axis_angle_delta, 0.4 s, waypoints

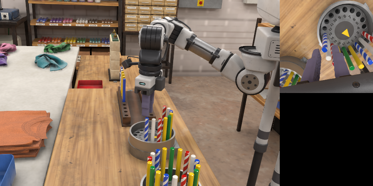R 583 282 166, 0 -1 -100, -20 -98 1, 22. Base. Camera 463 1104 555, 16 -91 -37, -98 -19 4

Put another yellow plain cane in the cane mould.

position: 6.5 -14.5 2.1; rotation: -0.46 0.66 -0.59 0.2
base: 0.0 0.0 0.0
